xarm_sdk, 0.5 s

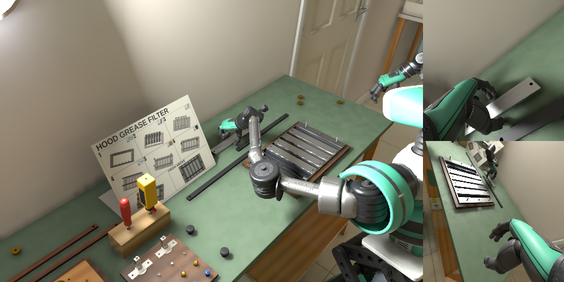R 469 -406 152, 0 0 -100, 63 78 0, 40, tips 14 20 124, 24 74 126, 7 75 125, -10 40 66, -21 40 59. L 720 207 18, 6 2 -100, -97 -25 -7, 48, tips 15 -15 124, 24 -78 125, 7 -78 126, -10 -40 66, -21 -39 59. Base. Camera -284 938 991, 66 -42 -62, -53 -85 1
right.set_servo_cartesian([469.1, -405.6, 151.9, -179.8, 0.1, 140.9])
right.set_gripper_position(355)
right.move_thumb(14.5, 19.5, 124.4)
right.move_index(23.7, 74.4, 125.8)
right.move_middle(6.7, 74.7, 125.0)
right.move_ring(-9.8, 40.0, 65.9)
right.move_little(-21.1, 39.6, 59.0)
left.set_servo_cartesian([719.8, 206.7, 17.8, -176.2, 0.2, -75.4])
left.set_gripper_position(427)
left.move_thumb(14.9, -15.1, 124.2)
left.move_index(24.1, -78.3, 125.3)
left.move_middle(6.7, -78.4, 125.6)
left.move_ring(-10.1, -40.5, 65.6)
left.move_little(-20.9, -38.6, 59.2)
base.move(0.0, 0.0, 0.0)

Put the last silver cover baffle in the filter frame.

right.set_servo_cartesian([469.1, -405.5, 151.9, -179.8, 0.1, 140.9])
right.move_thumb(14.6, 20.0, 124.4)
right.move_index(23.6, 74.1, 125.8)
right.move_middle(6.7, 74.8, 124.9)
right.move_ring(-9.8, 40.0, 65.6)
right.move_little(-21.8, 39.6, 58.5)
left.set_servo_cartesian([719.7, 206.7, 16.2, -176.2, 0.2, -75.3])
left.set_gripper_position(428)
left.move_thumb(15.0, -14.9, 124.2)
left.move_index(24.1, -78.0, 125.3)
left.move_middle(6.6, -78.0, 125.5)
left.move_ring(-10.2, -40.3, 65.5)
left.move_little(-20.9, -38.5, 58.8)
